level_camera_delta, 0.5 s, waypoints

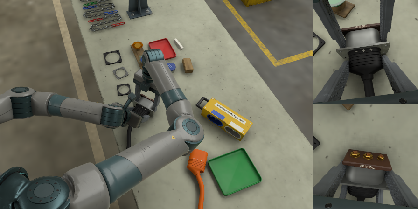R -28 1003 631, -11 98 -18, 85 0 -53, 80. L -56 1001 584, 31 80 51, 85 0 -52, 69. Camera 1032, 2 84 53, 100 -2 0

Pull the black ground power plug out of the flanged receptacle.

R506497507504502497490 L495501485495500503490
